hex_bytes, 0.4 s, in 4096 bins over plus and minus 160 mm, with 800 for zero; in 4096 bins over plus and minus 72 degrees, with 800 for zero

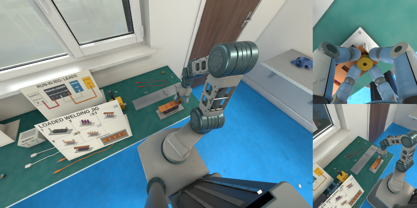R 191 668 473, 0 100 0, 48 0 -88, 27, tips 0 -23 156, 23 0 157, 0 23 157, -23 0 157. Base. Head -23 57. Camera 767, 0 84 54, 100 0 0

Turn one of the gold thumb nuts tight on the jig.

7FC8027FD80180073DD13800800800800800800800800800800800800800800800800800
